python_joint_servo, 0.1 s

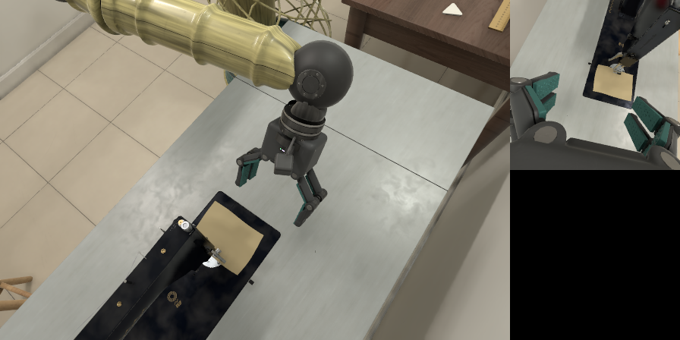R joints 144 82 32 96 64 92 101, 624 -818 913, 0 -53 -85, -100 0 0, 112. Torso joints 553. Camera 768 -964 1450, -34 29 -90, 79 60 -11
arm.servo_j([2.514, 1.437, 0.556, 1.683, 1.110, 1.597, 1.768])
arm.gripper.move(0.112)
torso.move(0.553)

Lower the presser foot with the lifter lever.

finish()
